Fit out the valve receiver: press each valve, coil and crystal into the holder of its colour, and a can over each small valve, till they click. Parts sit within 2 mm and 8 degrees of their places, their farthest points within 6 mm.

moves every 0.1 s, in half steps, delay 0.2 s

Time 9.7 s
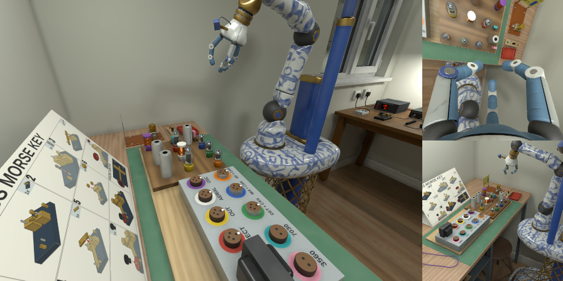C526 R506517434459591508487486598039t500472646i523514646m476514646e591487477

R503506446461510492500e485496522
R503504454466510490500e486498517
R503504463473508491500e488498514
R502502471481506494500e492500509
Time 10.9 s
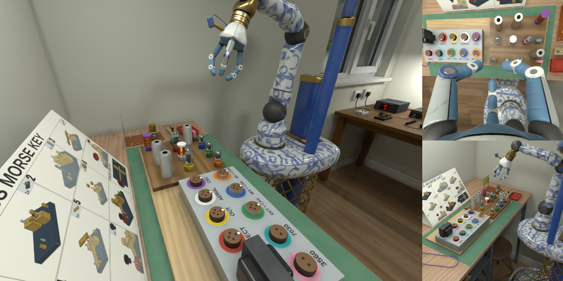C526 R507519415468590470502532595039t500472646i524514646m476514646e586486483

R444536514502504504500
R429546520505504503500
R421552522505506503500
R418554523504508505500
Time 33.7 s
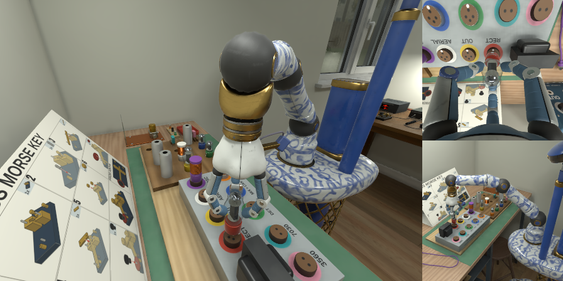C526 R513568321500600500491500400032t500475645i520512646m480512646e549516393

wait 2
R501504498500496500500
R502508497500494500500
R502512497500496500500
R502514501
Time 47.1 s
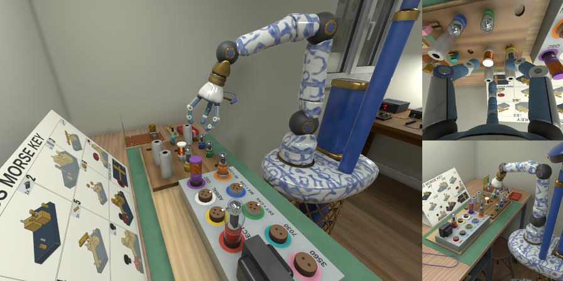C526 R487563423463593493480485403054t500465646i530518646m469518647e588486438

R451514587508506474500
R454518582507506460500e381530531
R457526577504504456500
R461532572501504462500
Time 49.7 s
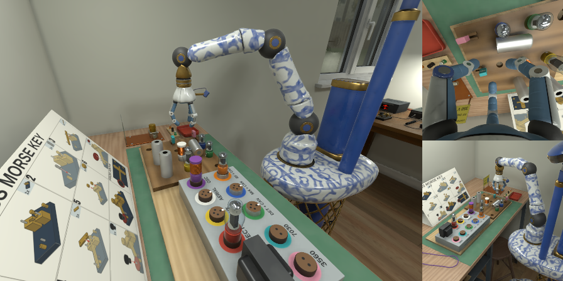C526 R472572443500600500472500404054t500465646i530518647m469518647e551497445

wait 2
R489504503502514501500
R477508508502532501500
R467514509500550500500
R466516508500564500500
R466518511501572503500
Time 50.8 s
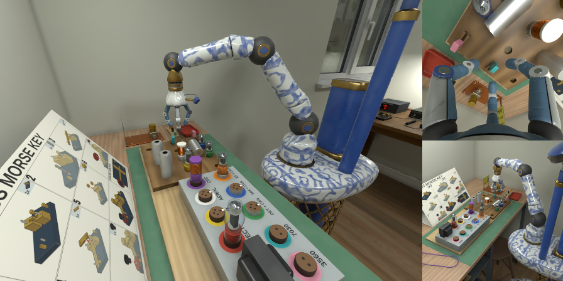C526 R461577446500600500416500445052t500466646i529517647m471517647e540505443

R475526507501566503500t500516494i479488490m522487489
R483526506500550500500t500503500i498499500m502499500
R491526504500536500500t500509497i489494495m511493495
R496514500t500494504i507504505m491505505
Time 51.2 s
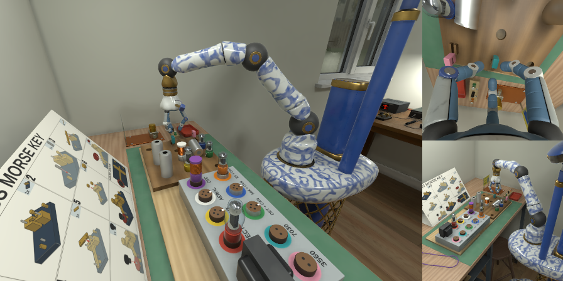C526 R456582448500600500400500495018t500480643i514508642m487507642e534510442

R500502500500504500500t500496502
Rt500495503m492505504
hold
R500500500
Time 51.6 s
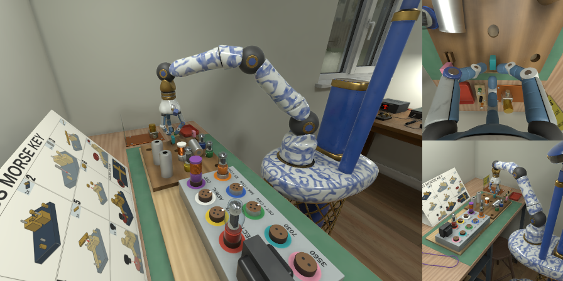C526 R455585448501600500400501506027t500477646i518510646m482510646e534511442

hold
hold
hold
R500508500505500503500
R500518500510500506500t500503500i497498500m502499500
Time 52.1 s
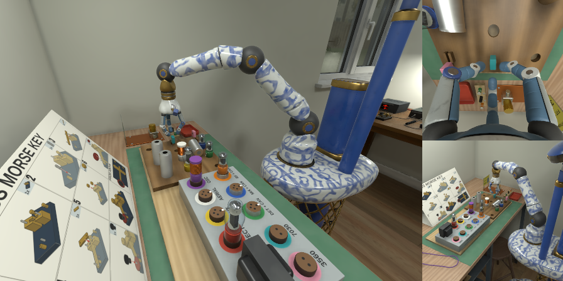C526 R455585448501600500400501506030t500476647i519511647m480511647e534511442

R501524498509500505500t500506500i495497500m504497500
R500524500507500504500m504497500
R499518502t500506500i495497500m505497500
R500514500t500506500i495497500m505498500
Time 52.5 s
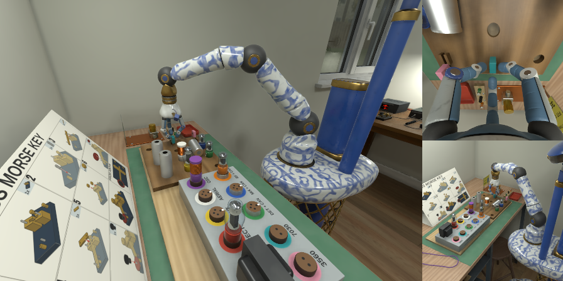C526 R454590448497600506400497506022t500481647i516509647m483509647e535510439

Rt500506500i495497500m505498500
Rt500501500i499499500m505497500
Rm505497500
Ri500499499m503498500
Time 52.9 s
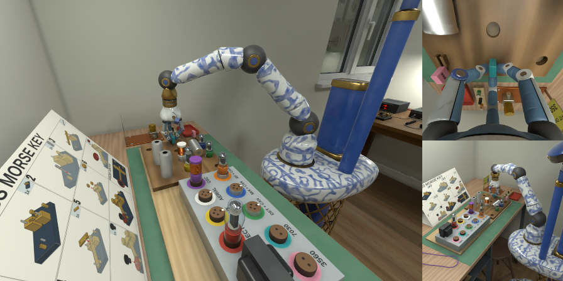C526 R454592448497600507400496506013t500485648i513508648m488507647e534510439

Rt500507497i493495496m504498497
Rt500511496i488493494m507496495
Rt500510496m507496495
hold
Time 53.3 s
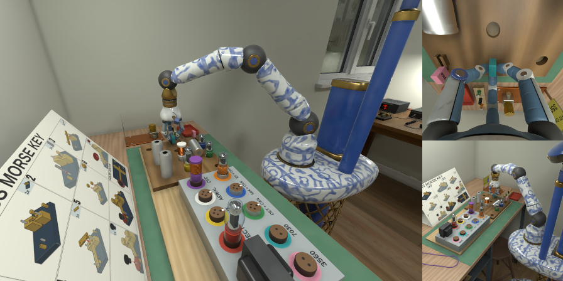C526 R454592448497600507400496506010t500486647i512508647m490506646e534510439

Ri490492494
hold
R500496500i490491494
R501478498
R503454495
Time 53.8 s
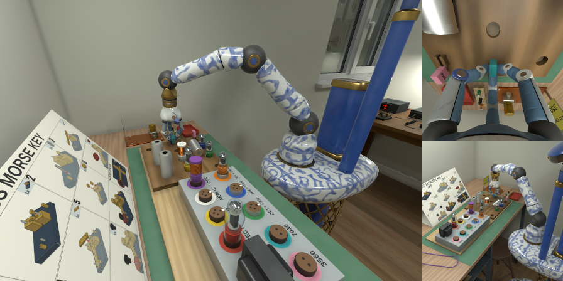C526 R454592448497600507400496506009t500487647i511508647m491506646e534510439

R515434478499500502500
R528422458
R542428439497500501500
R549440426t500509496i489490494m508496496
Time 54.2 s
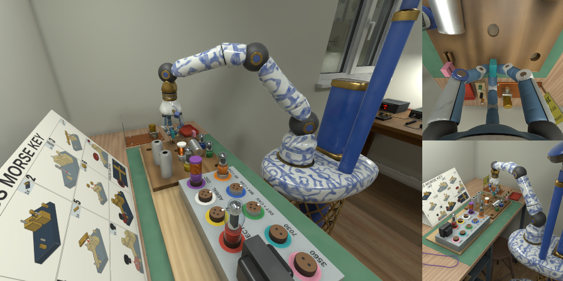C526 R457581445496600506400495506009t500487647i512508647m491506646e540505437

R555452419t500510495i488489493m510495495
R557460415498500499500t500511495i487489492m511494494
R558468413496500500500
R556472412
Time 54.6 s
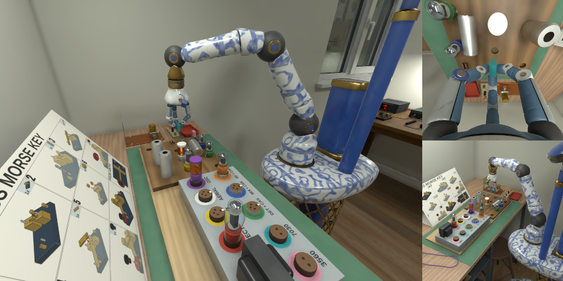C526 R468568428495600505400495506009t500487647i512508647m491506646e552497432

R558476409497500498500m510495494
R561480408497500498500
R560484410496500500500
R560484410
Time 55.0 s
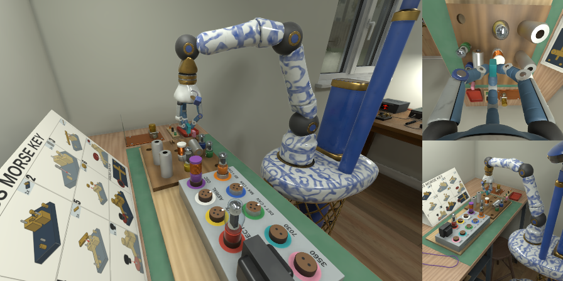C526 R481563409495600502400495506009t500487647i512508647m491506646e562492429

R560488410496500500500
R560492410
R560494410497500498500
R559496407497500498500
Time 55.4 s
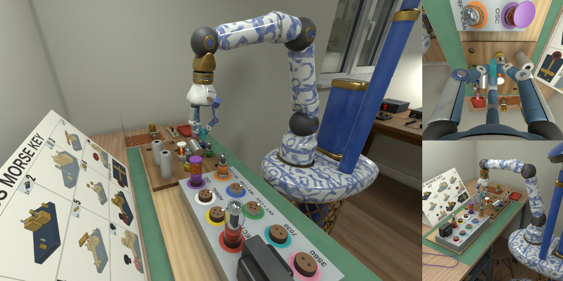C526 R495560389495600500400495506009t500487647i512508647m491506646e569490426

R559500407496500500500t501511494i488488491
R561502408
R563506409497500498500
R561508408497500498500
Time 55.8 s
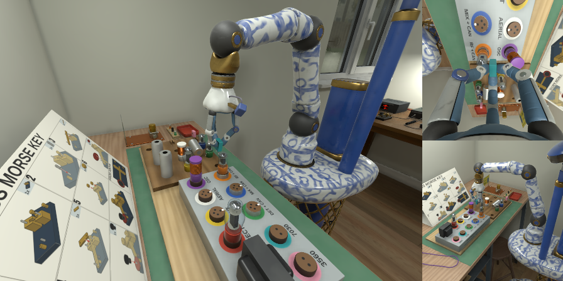C526 R508559369495600498400495506009t500487647i512507647m491506646e572490422

R558512409
R560518410499500497500t501511495i487489492m509495495
R559524412500500496500
R556532412502500497500
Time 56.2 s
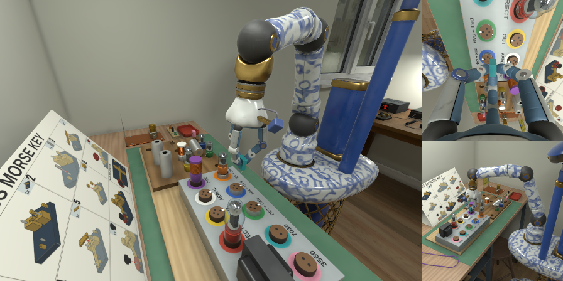C526 R522562348496600497400497507009t500487647i512507647m491505646e571493414

R552544421502500497500
R545554433502500497500
R529554457
R515546478
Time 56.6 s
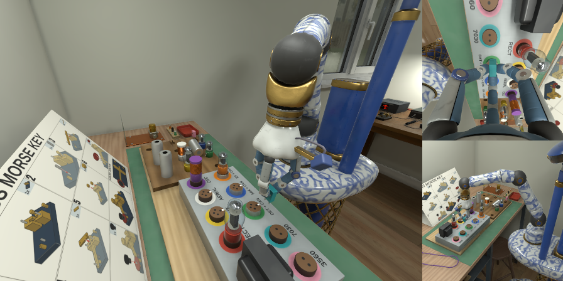C526 R534570330500600500400500507009t500487647i512507647m491505646e569499401

R506526494
Rt501512494m508495495
hold
hold
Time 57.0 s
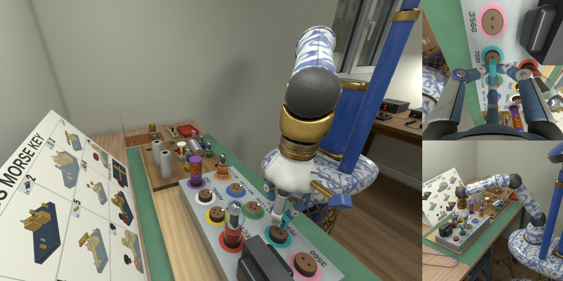C526 R537578326500600500400500507009t500487647i512507647m491505646e568501399

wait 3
R500500500
hold
Rt501512494m507495496
hold
hold
R500502504492498493500
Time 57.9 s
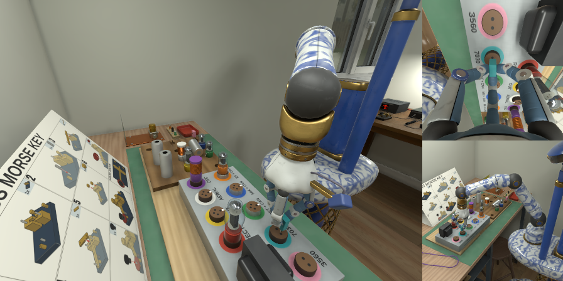C526 R537578326500600500400500507009t500487647i512507647m491505646e568501399

R498506508485498489500
R496508507488500493500
R499510502
R503512499
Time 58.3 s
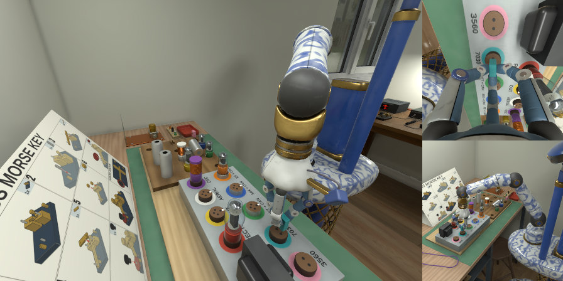C526 R537579327504600493400505506009t500487647i512507647m491505646e567499402

R500510500
R499506502
hold
hold
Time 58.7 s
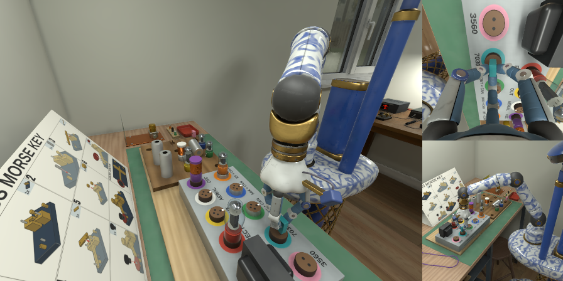C526 R537581326505600492400505506009t500487647i512507647m491505646e567499402

hold
R500510500t501520489i478482484m517490489
R500522500t501529481i468477471m528484477
R500526500t501532477i465475465m531482472e488504498
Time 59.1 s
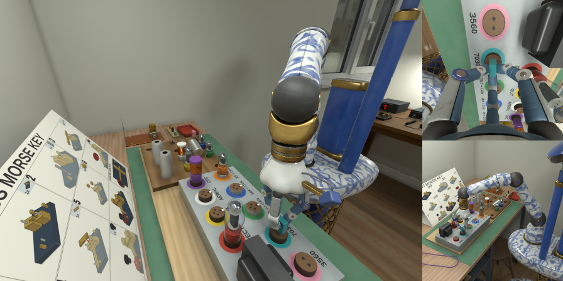C526 R537582327505600492400505506009t500487647i512507647m491505646e567499402

R500528500501498498500t501531478i465475465m530483473
R501530498t500529479i465478467m530482471
R503528495t500529480i466477468m527483474
R502526492m526484477
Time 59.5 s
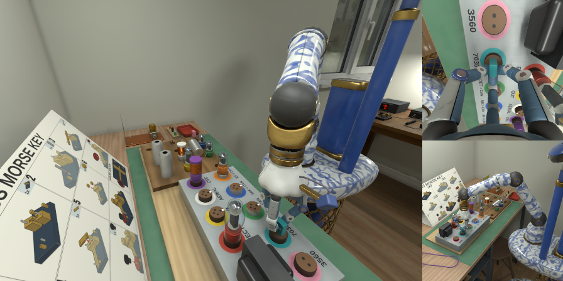C526 R537585328505600492400505505003t500489645i509509645m496503642e565500402

hold
hold
Rt500523484i480477476
R498508487i482477477
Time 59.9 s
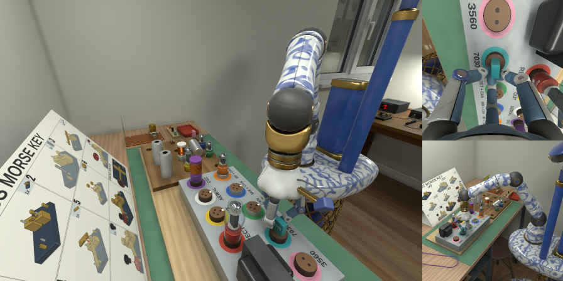C526 R538587328506600493400506505000t500493643i495510641m496498641e565500402

R498504487t500492504i510493507m494509506
R498500487
R500498488t500497502i510493504m498507504
R502498492t500512493i494484490m515497492
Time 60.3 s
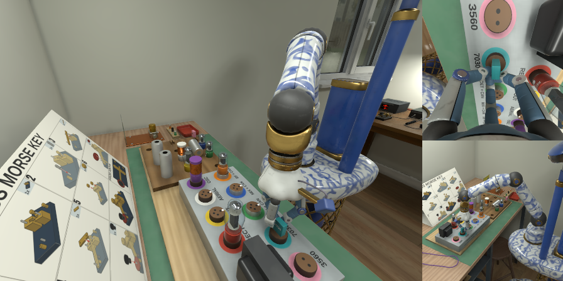C526 R537586328506600493400506505003t500489645i496510644m493498643e565500402

R503498495t500524485i481477477m528489478
Rt500529480i476474469m533487470
R501496494t500527481i477475471m531488472
Ri481477475m531490474
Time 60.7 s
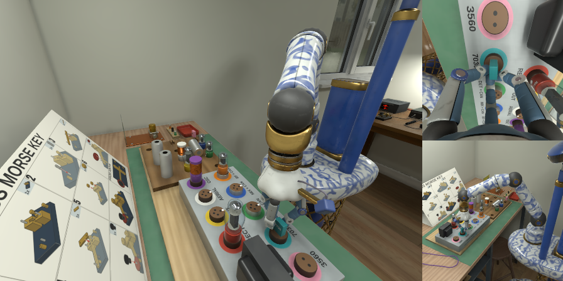C526 R537586328506600493400506505003t500489645i494509642m493497643e565500402

Rt500520488i488483484m524493483
R499498493t500505498i505494500m508503498
R499500493t500494502i518501506m494507504
Rt500489501i522504506m489510504
Rt500492500i523503505m490509503
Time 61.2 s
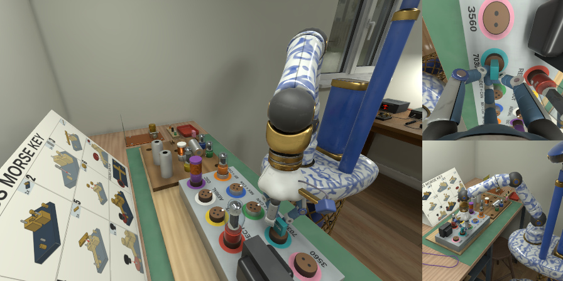C526 R537586327506600493400506505005t500488646i493509640m492496643e565500402

Rt500493500i521502504m495509501
Rt500497501i515501503m499506501
R500498500t500500501i512499503
R500488500i509498502
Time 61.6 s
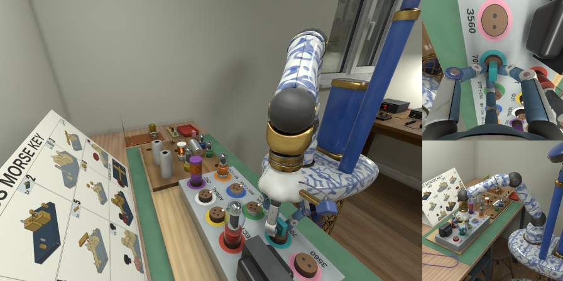C526 R537586327505600493400506505024t500479646i516512646m483507646e565500401

R500476500t500502500i505498501m500501500
R500466500503502502500i496499499
R500464496506502506500t500503500i493500499m503499500
R503470490509500508500t500506500i491499499m504498500
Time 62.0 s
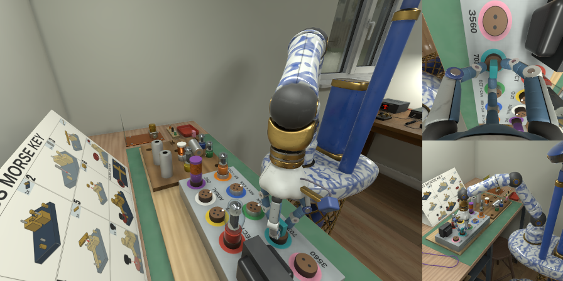C526 R537582327505600493400506505029t500480647i526510648m483510646e566499402

R505478487512500507500i493499499
R503488490t500506500i494498500m504497500
Rt500506500i495498500m504497500
Rt500506500i496497500m504497500
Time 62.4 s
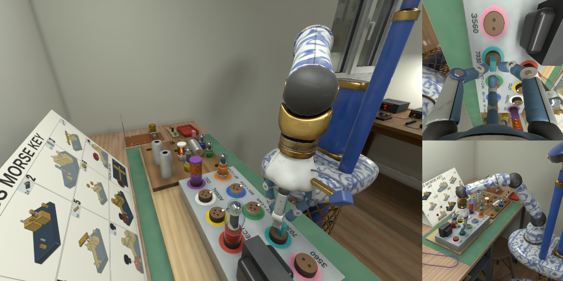C526 R538577325501600500400501506017t500485647i516509647m486508647e567501398

Rt500506500i495497500m505498500
Rt500506500i495497500m505498500
R500500500i495497500m505498500
Ri495497500m505497500
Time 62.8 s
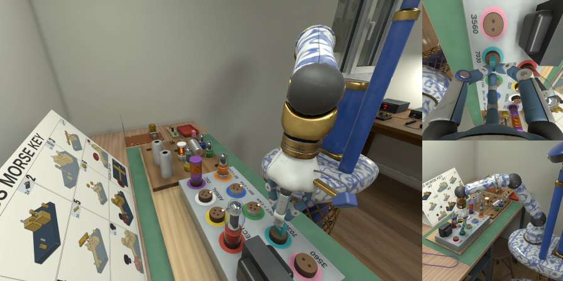C526 R538576325501600500400501506004t500493647i511506647m491505647e567501398

Rt500502499i495497499m504497499
Rt500504498i496497498m505496497
Rt500505497i495497497m506496496
hold
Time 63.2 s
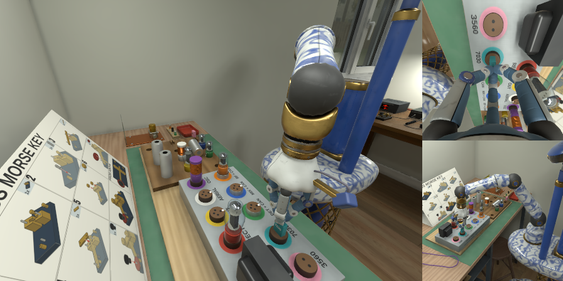C526 R538576325501600500400501506000t500494647i508504647m494505647e567501398

Rt500506497i495497496m506496496
Ri495497497
R500500500
R500506500t500505497
R500514500
R500516500i495497497m505496497
R500516500t500504498m505497497
R500524500502500501500t500518489i479488484m522487484
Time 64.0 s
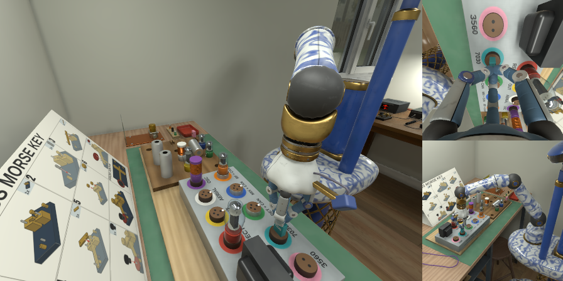C526 R538578325500600500400500506000t500494647i508504647m494505647e567501398

R500530500t500530477i465480466m535479465
R498532499t500536469i460476453m541475452
R496536500t500535470i460476454
Rt500534471i461476455m539475454
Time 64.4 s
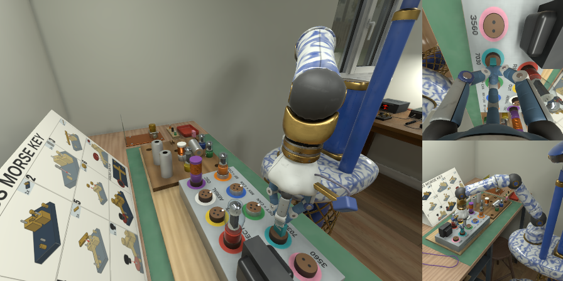C526 R538578325500600499400500506000t500496645i506504645m496505645e567501398

hold
hold
R496512500
R495488502
R488456516496500502500
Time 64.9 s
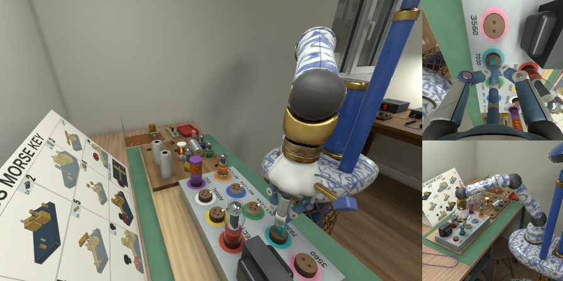C526 R538578325500600499400500506000t500497645i506504645m496505645e567501398

R485430539486500508500
R478442563472500516500
R471464580464500523500t500534472i461477456m539475455
R467480591464500528500t500523482i470482471m529480470
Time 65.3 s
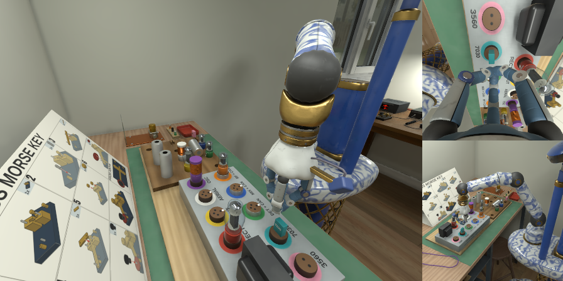C526 R535569330496600492400496506000t500497645i506504645m496505645e573493411

R465488595472500525500t500500496i493495492m506494492
R462494596487500518500t500482501i512506501m486505501
R459498596504502509500t500482502i514509502m484508502
R456502597513502501500
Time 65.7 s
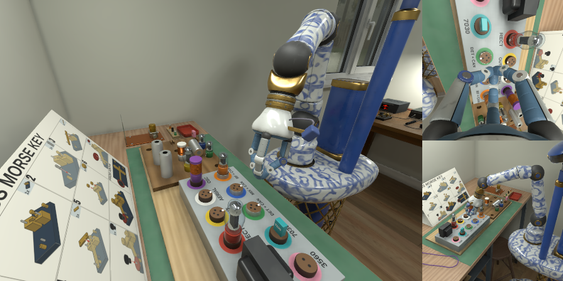C526 R527565349477592469403479510000t500493645i507503644m495504644e589486433

R456504597519502495500t500494501
R458506598520502493500
R456506597519502495500i501500500m499500500
R457508595516502495500
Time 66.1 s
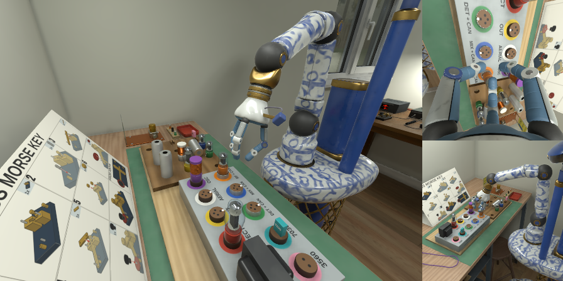C526 R518565371476594477403478509030t500477647i520512647m480512647e591485437

R457510595514502496500
R458512598513502498500
R458512598511502501500
R458512598510502503500
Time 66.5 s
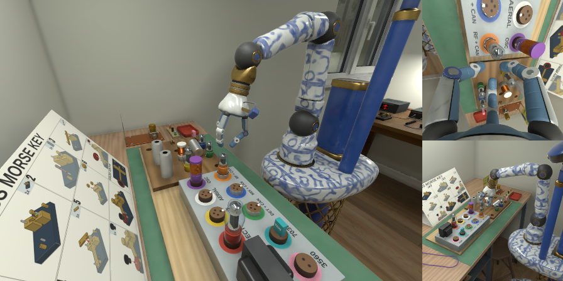C526 R508567392479597487402480507031t500477647i520511647m480512647e590485438

R458514598509500505500
R459516596507500508500
R460516595506502510500
R460516595507502511500
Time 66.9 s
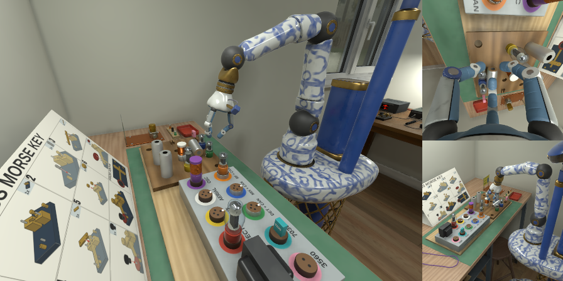C526 R499570414476597493403476507031t500477647i520511647m480512647e588485439

R459520596508502514500
R459522596509502512500
R460522595510502503500
R460522590507502483500
